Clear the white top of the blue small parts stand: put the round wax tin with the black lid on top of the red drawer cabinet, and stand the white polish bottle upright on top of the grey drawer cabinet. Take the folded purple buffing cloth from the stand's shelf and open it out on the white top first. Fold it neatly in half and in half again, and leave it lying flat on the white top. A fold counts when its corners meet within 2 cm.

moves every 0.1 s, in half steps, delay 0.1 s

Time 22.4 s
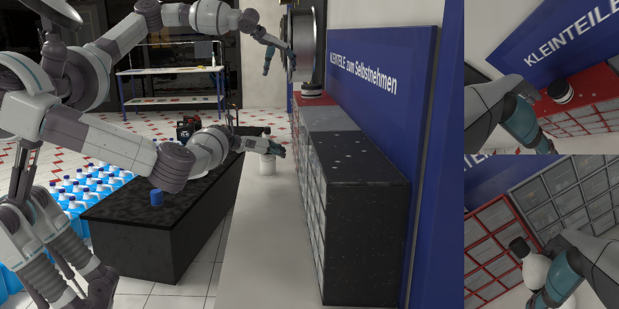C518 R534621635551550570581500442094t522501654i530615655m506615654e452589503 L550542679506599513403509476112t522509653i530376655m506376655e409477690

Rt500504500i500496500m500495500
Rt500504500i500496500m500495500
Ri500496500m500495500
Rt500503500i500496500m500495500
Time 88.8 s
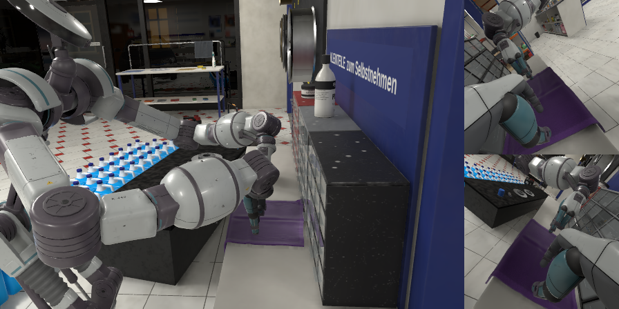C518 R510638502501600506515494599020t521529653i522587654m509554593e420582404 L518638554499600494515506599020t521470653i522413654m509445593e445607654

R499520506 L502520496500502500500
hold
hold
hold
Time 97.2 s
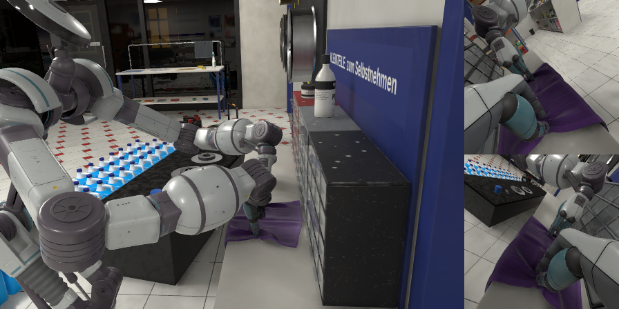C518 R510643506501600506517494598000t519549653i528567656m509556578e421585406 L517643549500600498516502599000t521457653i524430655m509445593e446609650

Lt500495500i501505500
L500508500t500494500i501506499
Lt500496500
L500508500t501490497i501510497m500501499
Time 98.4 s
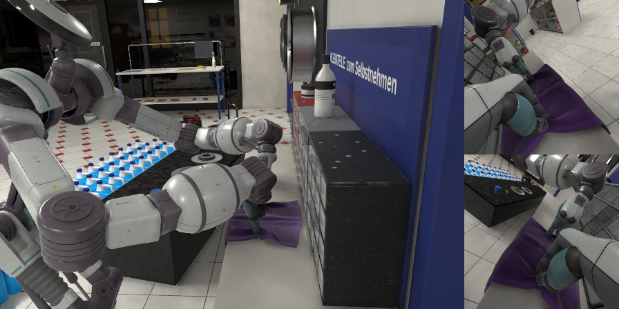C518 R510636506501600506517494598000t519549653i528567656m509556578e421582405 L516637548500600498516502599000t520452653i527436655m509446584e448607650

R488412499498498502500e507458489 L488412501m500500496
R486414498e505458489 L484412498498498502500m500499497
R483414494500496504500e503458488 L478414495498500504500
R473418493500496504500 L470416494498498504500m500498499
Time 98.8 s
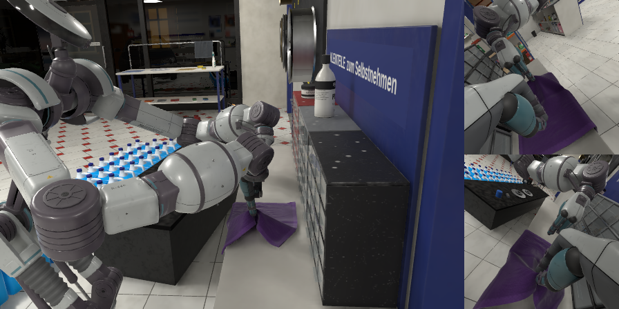C518 R508621505501600505516495599000t519549653i528567656m509556578e422574403 L514621548499600497515503599000t518449652i527439654m509445580e450601652

R463420490499496506500 L457420491499498506500t504493498i499505498m500499500
R453422488501498508500 L449422490501498506500m500500502
R445426485501498508500 L441426485501498508500t505490498i501509497m500501504
R442434483501496508500e475468473 L436438482501496510500t506482494i503517493m500501500e507480507
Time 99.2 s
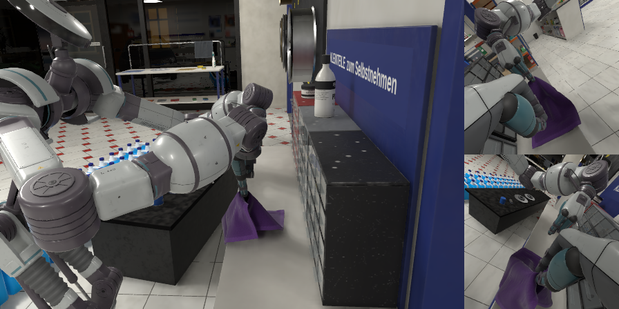C518 R500605503497600505514496599000t519549653i528567656m509556578e419568399 L505604546496600497514504599000t517450652i525437655m509444580e452597653

R434450480501496510500e469472472 L430452480501496510500t505490497i502509497m500500497
R430462478501496510500e461480469 L426464477501496510500t504500500i500501500
R426480475501496510500e453490468 L424482475501498510500i501500500m500500501
R431494474501496510500e453496470 L427494473499498510500t503500500i501500500m500500505
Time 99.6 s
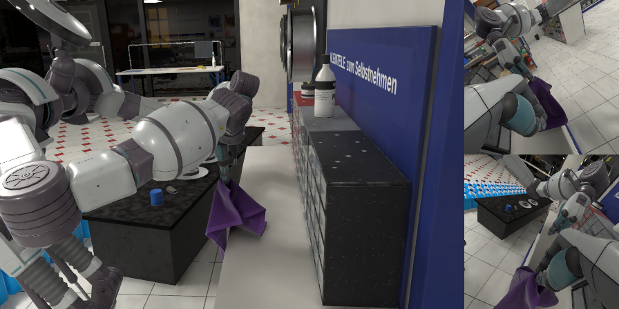C518 R486595499492600505511496599000t519549653i528567656m509556578e411564392 L490595542490599497511504599000t518450653i526437655m509445578e453595654

R443504475501498508500e457496475 L438504477499498508500t503499499
R456508483501498508500e466498480 L454508482m500500504
R477504491 L477504491
R490504497 L492502497500500502500
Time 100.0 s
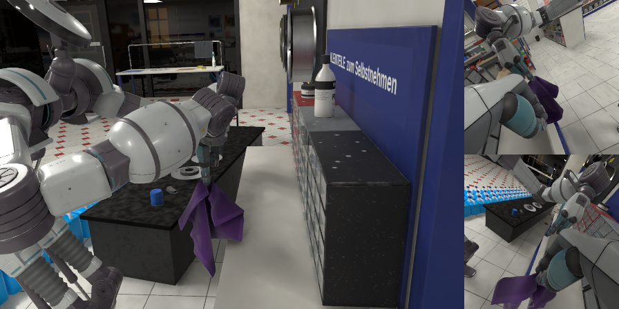C518 R474595494487599505510496599000t519549653i528567656m509556578e404563388 L478595538486599497509504599000t519451652i527436655m509445584e451597654

hold
hold
hold
hold
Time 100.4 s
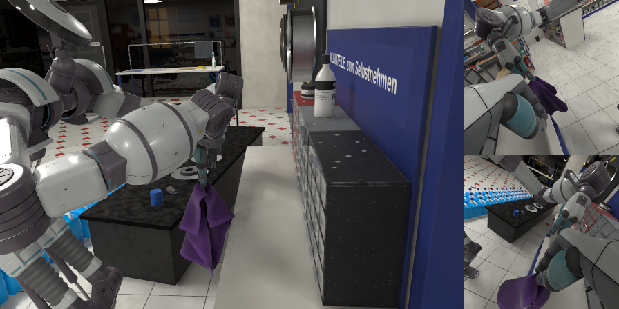C518 R474595494486599505510496599000t519549653i528567656m509556578e404563388 L478596538486599497509504599000t519451652i527436655m509445585e452597654

hold
hold
hold
hold
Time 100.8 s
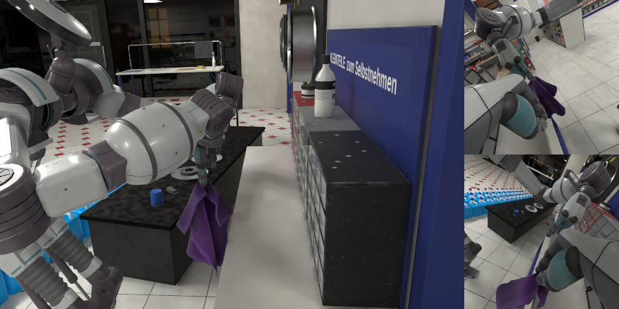C518 R474595494486599505510496599000t519549653i528567656m509556578e404563388 L478596538486599497509504599000t519451652i527436655m509445585e452597654

hold
hold
hold
hold
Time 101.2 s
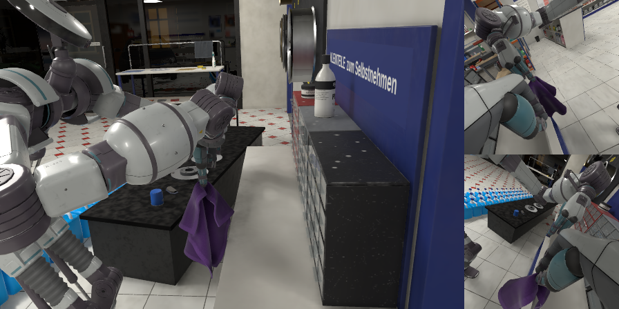C518 R474595494486599505510496599000t519549653i528567656m509556578e404563388 L478596538486599497509504599000t519451652i527436655m509445585e452597654

Lt502498500
hold
hold
hold
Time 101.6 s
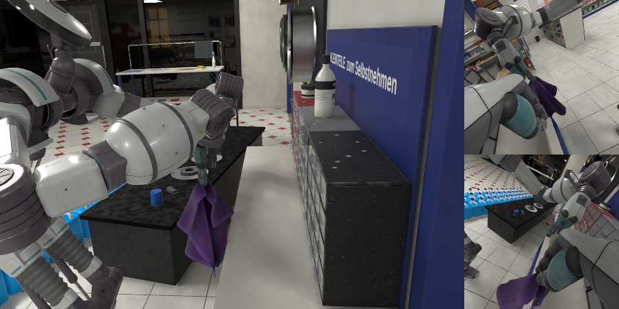C518 R474595494486599505510496599000t519549653i528567656m509556578e404563388 L478596538486599497509504599000t519451652i527436655m509445585e452597654

hold
hold
hold
hold
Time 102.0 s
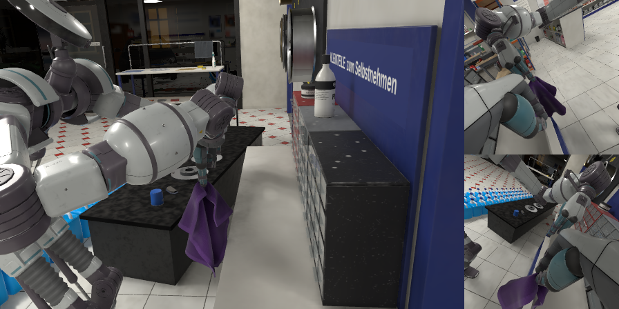C518 R474595494486599505510496599000t519549653i528567656m509556578e404563388 L478596538486599497509504599000t519451652i527436655m509445585e452597654

hold
hold
hold
hold
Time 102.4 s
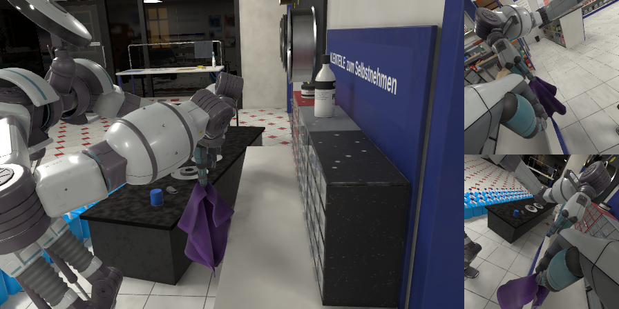C518 R474595494486599505510496599000t519549653i528567656m509556578e404563388 L478596538486599497509504599000t519451652i527436655m509445585e452597654

hold
hold
hold
hold
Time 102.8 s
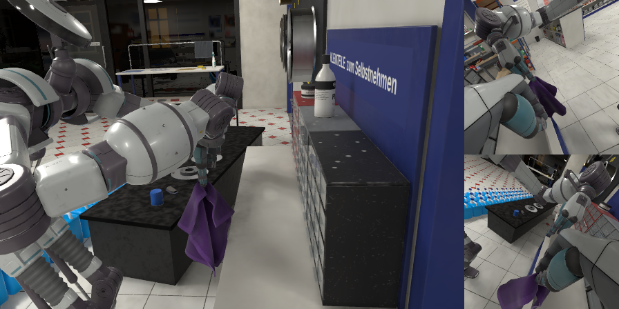C518 R474595494486599505510496599000t519549653i528567656m509556578e404563388 L478596538486599497509504599000t519451652i527436655m509445585e452597654

hold
hold
hold
hold
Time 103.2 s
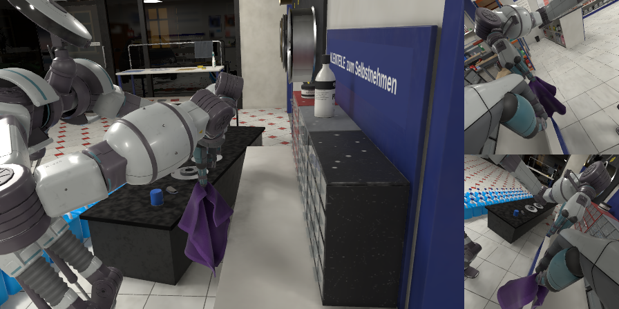C518 R474595494486599505510496599000t519549653i528567656m509556578e404563388 L478596538486599497509504599000t519451652i527436655m509445585e452597654

hold
hold
hold
hold
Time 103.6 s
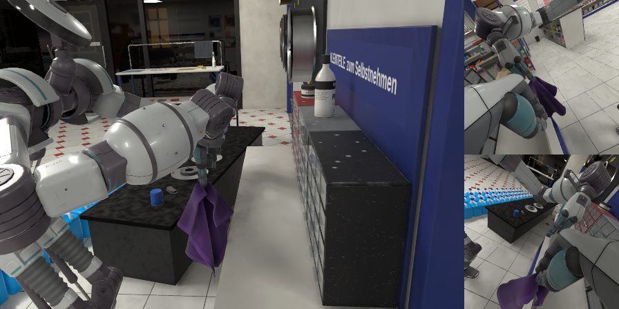C518 R474595494486599505510496599000t519549653i528567656m509556578e404563388 L478596538486599497509504599000t519451652i527436655m509445585e452597654

hold
hold
hold
hold
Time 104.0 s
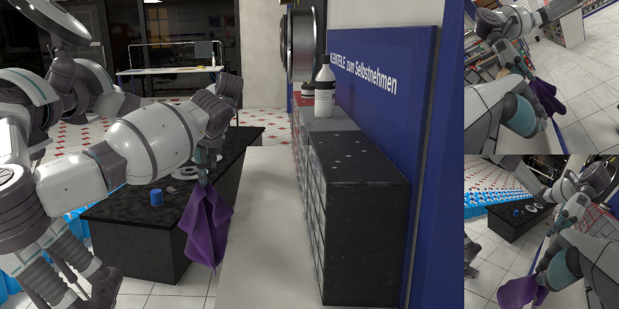C518 R474595494486599505510496599000t519549653i528567656m509556578e404563388 L478596538486599497509504599000t519451652i527436655m509445585e452597654

hold
hold
hold
hold
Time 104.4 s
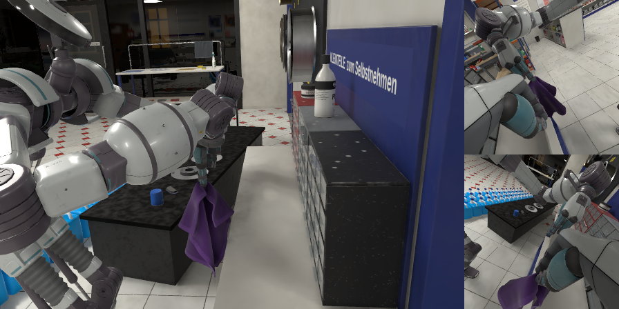C518 R474595494486599505510496599000t519549653i528567656m509556578e404563388 L478596538486599497509504599000t519451652i527436655m509445585e452597654

hold
hold
hold
hold
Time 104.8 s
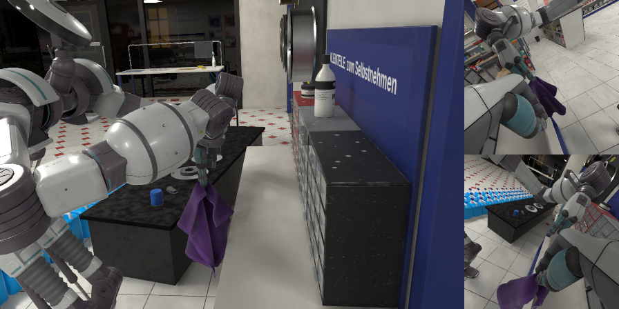C518 R474595494486599505510496599000t519549653i528567656m509556578e404563388 L478596538486599497509504599000t519451652i527436655m509445585e452597654

hold
hold
hold
hold
hold
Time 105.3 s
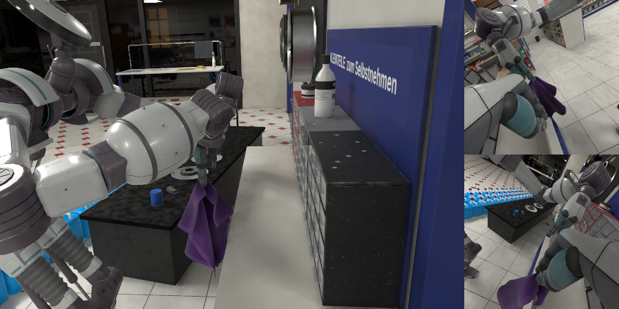C518 R474595494486599505510496599000t519549653i528567656m509556578e404563388 L478596538486599497509504599000t519451652i527436655m509445585e452597654

hold
hold
hold
hold
hold
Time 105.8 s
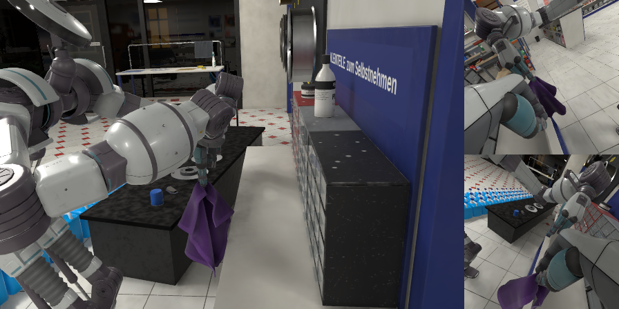C518 R474595494486599505510496599000t519549653i528567656m509556578e404563388 L478596538486599497509504599000t519451652i527436655m509445585e452597654

hold
hold
hold
R502486500500504500500 L503504508492498499500t502501500i500499500m500500501
R502470500500508500500 L506508519482496500500t502514502i499485503m500501503
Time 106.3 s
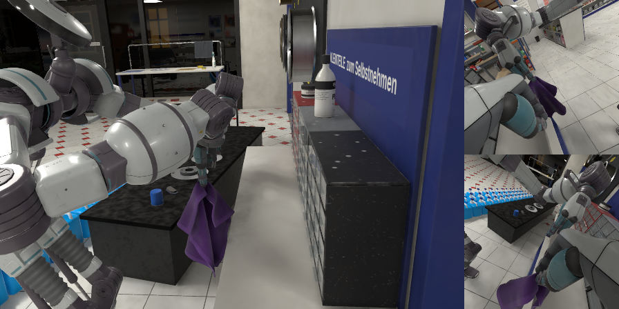C518 R474595494486599505511496599000t519549653i528567656m509556578e404563388 L479596538486599495509506599000t519451652i527436655m509445585e451598654

R502452502500514500500 L508514531472494501500t502532502i497463503m500501506
R500444502500516500500 L510514535466494500500t501537500i496465500m500500507
R500438500500518500500 L514518538464490502500i496472497
R500436500500520500500e491470491 L516520536463488504500
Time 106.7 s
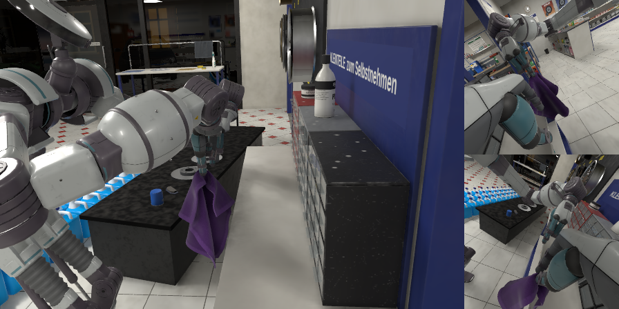C518 R475584494487599507521496598000t519549653i528567656m509556578e403559387 L481598544486595474504527596043t521486653i523400656m509446592e438607664

R502434500500520500500e495468493 L516522534463488508500
R502434500500518500500e498470496 L516520534463486510500i499499499
R504436502502518500500e500474498 L516522532464486514500
R506436503502520500500 L517522530466484518500t501499501
